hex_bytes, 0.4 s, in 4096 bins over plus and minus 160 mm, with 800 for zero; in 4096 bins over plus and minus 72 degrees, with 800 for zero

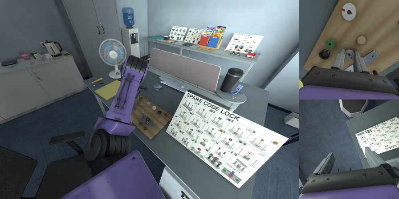R 433 165 9, 0 100 0, -56 0 83, 94. L -113 598 648, 0 100 0, -29 0 -96, 30. Base. Head 56 42. Camera 627, 0 67 74, 100 0 0

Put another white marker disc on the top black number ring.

8008047FF8008008000008A68B93D87F9806799FEB800800800800800
